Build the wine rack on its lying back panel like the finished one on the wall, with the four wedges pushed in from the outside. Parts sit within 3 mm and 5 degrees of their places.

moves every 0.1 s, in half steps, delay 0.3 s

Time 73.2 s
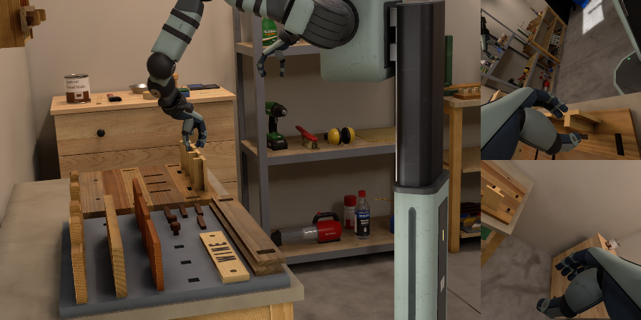C513 R522566839500600500404500529050t513508605i518571606m503571605r490572602e613504832 L462595704499600501446500416033t513483604i520437605m505437605r492466555e479490680

L475502398498448500500m500499500
L475502400500446500500
L473502400502444498500
L473502398503444496500
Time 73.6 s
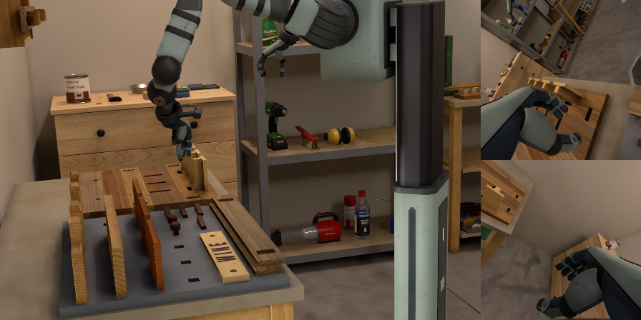C513 R522566839500600500404500529050t513508605i518571606m503571605r490572602e613504832 L456595679500600500489500401035t513484604i520437606m505437605r492466555e479489658

L473500400503444496500
L473500400504444497500
L471500399506442497500
L471502401507442495500
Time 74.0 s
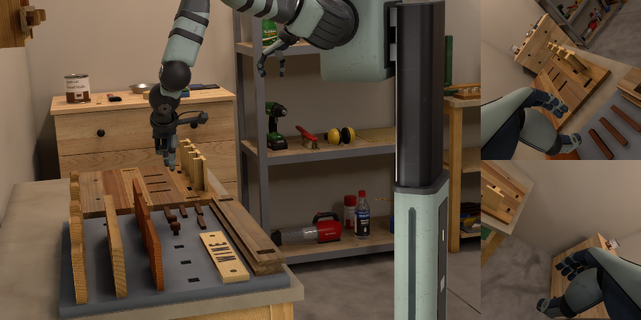C513 R522566839500600500404500529050t513508605i518571606m503571605r490572602e613504832 L451596659501600502527501404035t513485604i520437606m505436605r492466555e481490645

L469502401509440495500
L469500399509440495500
L471500399509440495500
L471500401511438495500
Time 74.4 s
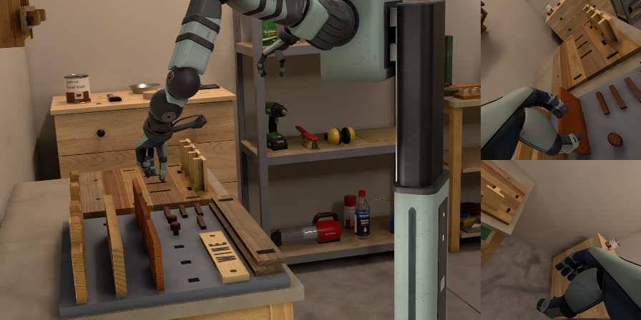C513 R522565838500600500404500529050t513508605i518571606m503571605r490572602e613503832 L444596635503600508570504429035t513485604i520437606m505436605r492466555e489495626

L471500401511438495500
L471500399511440493500
L473502401509440493500
L472504405509442495500
